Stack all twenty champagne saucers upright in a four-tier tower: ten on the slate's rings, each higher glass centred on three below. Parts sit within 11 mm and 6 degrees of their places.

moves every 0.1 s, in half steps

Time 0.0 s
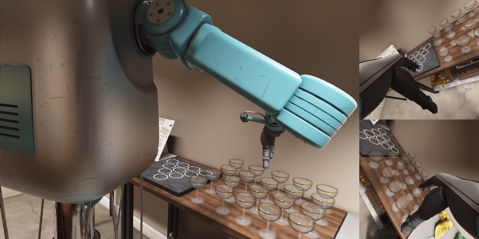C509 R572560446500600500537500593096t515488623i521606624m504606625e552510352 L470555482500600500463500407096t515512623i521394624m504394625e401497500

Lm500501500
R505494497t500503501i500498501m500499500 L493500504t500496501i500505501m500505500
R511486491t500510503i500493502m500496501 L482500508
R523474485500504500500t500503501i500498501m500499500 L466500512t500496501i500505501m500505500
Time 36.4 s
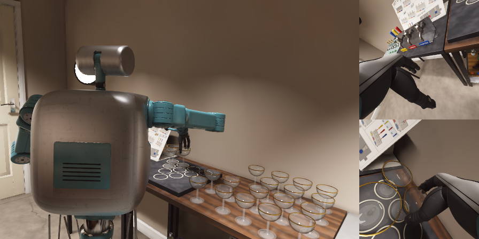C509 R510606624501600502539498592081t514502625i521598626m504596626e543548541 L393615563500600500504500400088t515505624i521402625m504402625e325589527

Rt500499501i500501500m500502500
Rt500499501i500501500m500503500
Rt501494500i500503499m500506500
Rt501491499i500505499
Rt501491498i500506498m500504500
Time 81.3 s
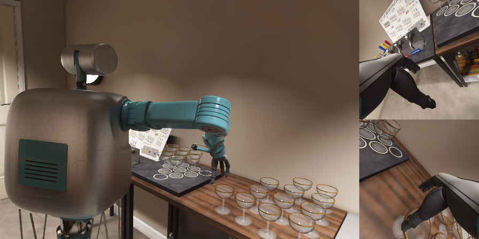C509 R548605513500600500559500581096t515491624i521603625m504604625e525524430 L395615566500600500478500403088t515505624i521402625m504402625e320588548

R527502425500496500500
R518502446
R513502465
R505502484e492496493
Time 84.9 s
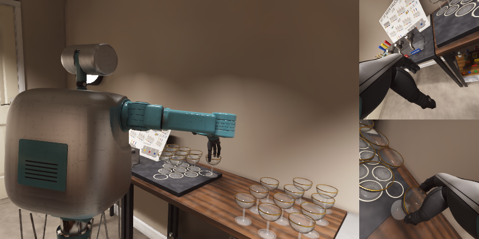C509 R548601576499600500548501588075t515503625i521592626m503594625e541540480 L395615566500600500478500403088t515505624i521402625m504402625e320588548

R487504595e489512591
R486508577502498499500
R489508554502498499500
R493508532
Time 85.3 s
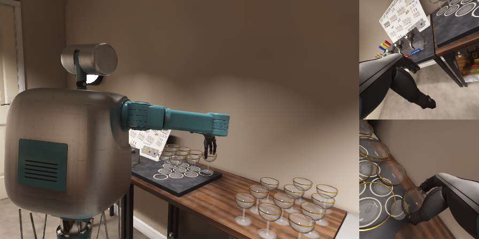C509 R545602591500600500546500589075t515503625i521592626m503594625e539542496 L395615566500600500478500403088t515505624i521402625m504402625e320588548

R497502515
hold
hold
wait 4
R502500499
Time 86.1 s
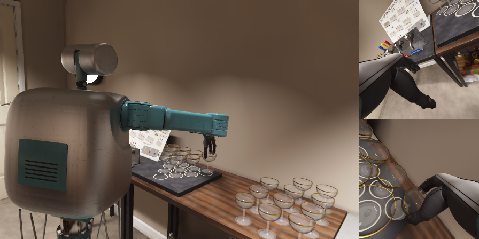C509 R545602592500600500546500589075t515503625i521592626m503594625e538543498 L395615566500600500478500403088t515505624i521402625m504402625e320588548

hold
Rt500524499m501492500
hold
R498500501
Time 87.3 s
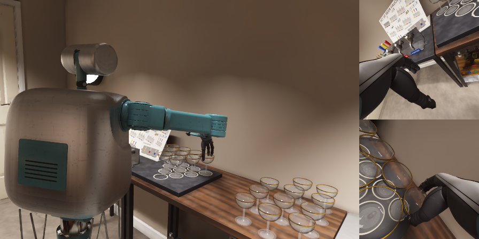C509 R542606593502600500546499589080t515500625i521594626m504595626e537544500 L395615566500600500478500403088t515505624i521402625m504402625e320588548

Rt500499500i500502500m500503500
Rt500495500i499506500m500506500
Rt500491499m500507500
Ri500505499
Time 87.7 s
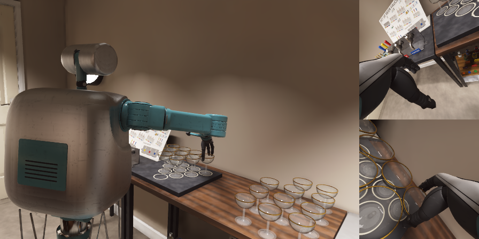C509 R542606593502600500546499589091t515495625i521601626m504601626e537544500 L395615566500600500478500403088t515505624i521402625m504402625e320588548

hold
R502500499
R509492495t500499500i500501500
R521484488
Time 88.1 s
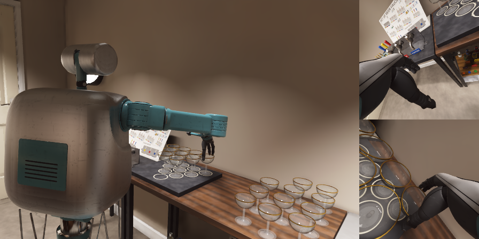C509 R544605593502600500546499589096t515491624i521603625m504603626e538544499 L395615566500600500478500403088t515505624i521402625m504402625e320588548

R542484476
R565488464
R585494452
R594500447499500503500
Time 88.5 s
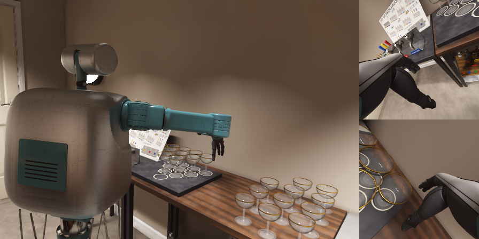C509 R558603584502600500546499589096t515491624i521603625m504603626e540542492 L395615566500600500478500403088t515505624i521402625m504402625e320588548

R598502445
R598502442
R595504437
R590504431
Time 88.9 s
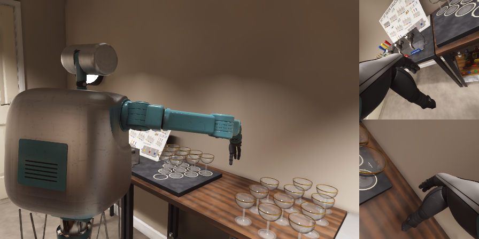C509 R579603572501600500546500589096t515491624i521603625m504603626e541542486 L395615566500600500478500403088t515505624i521402625m504402625e320588548

R580504423501500502500
R572504416
R564504409
R558504403
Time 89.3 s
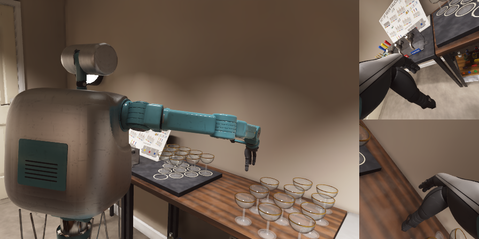C509 R594604554500600500546500589096t515491624i521603625m504603626e541541477 L395615566500600500478500403088t515505624i521402625m504402625e320588548

R554504401
R553504402
R548504409
R540502420
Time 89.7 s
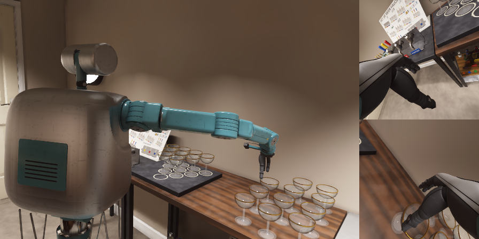C509 R605605534500600500546500589096t515491624i521603625m504603626e541538470 L395615566500600500478500403088t515505624i521402625m504402625e320588548

R529502442
R520502461
R510502481
hold
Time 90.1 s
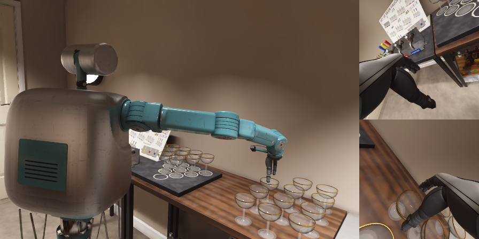C509 R608605526500600500546500589096t515491624i521603625m504603626e541538468 L395615566500600500478500403088t515505624i521402625m504402625e320588548

hold
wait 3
R499500503
hold
hold
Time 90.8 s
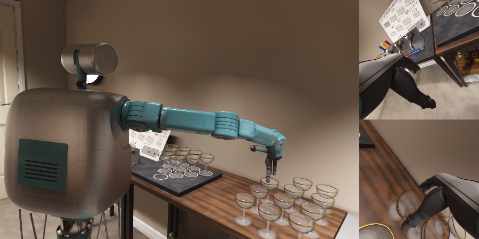C509 R608605527500600500546500589096t515491624i521603625m504603626e541538468 L395615566500600500478500403088t515505624i521402625m504402625e320588548

hold
R497512499t500502501i500498501
R496524500t500507502i500495502m500498500
R497528499t500504500i500496500m500496499
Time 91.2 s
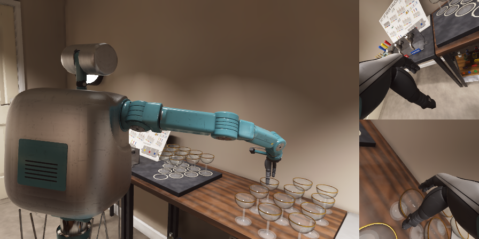C509 R608608527500600500546500589091t515495625i521599626m504602626e541539468 L395615566500600500478500403088t515505624i521402625m504402625e320588548

R500526500t500505500i500496500m500493500
R500520500t500508499i500493499m500489500
R500512500t500501500i500501500m500499500
Rt500508501i500495501m500498500
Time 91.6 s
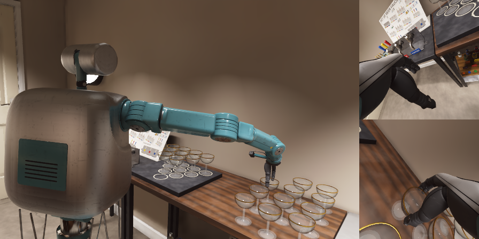C509 R608612527500600500546500589081t515500625i521597626m504595625e541540470 L395615566500600500478500403088t515505624i521402625m504402625e320588548

Rt501518501i500489501m500495500
Rt501527499i499481500m500489500
Ri499482500
Rt501525498
hold
R500498500
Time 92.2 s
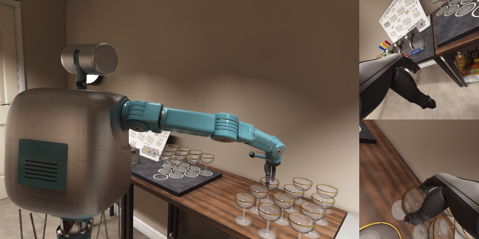C509 R608612527500600500546500589074t515504625i521593626m504593625e541540470 L395615566500600500478500403088t515505624i521402625m504402625e320588548

R496488500
R488478502
R468470509500496500500
R446466514500492500500
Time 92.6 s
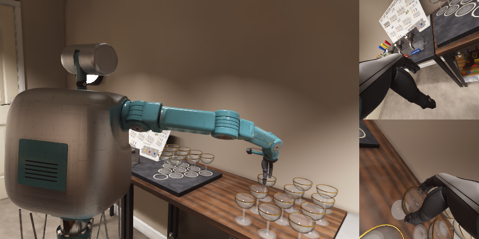C509 R604608527500600500545500589074t515504625i521593626m504593625e541537466 L395615566500600500478500403088t515505624i521402625m504402625e320588548

R421470519500486500500
R404476524500480500500
R393484526501476502500
R389488528501474502500
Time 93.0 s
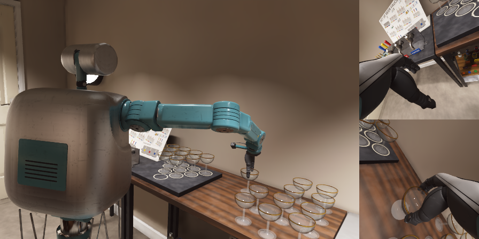C509 R582603533501600500531500595074t515504625i521593626m504593625e538529456 L395615566500600500478500403088t515505624i521402625m504402625e320588548

R389492528501470502500
R389494528499468503500
R389496528499466503500
R388496526500466500500
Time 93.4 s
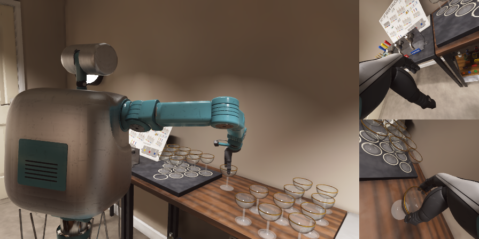C509 R559602538500600500508500600074t515504625i521593626m504593625e537525453 L395615566500600500478500403088t515505624i521402625m504402625e320588548

R387496527500464500500
R388494529501464502500
R389494528499464503500
R389496528499464503500
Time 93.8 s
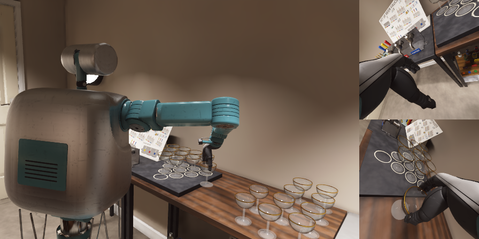C509 R535601544500600500481500598074t515504625i521593626m504593625e537525454 L395615566500600500478500403088t515505624i521402625m504402625e320588548

R389496528501464502500
R389496528500464500500
R389494528500466500500
R389494530501468502500t500524498m501491499
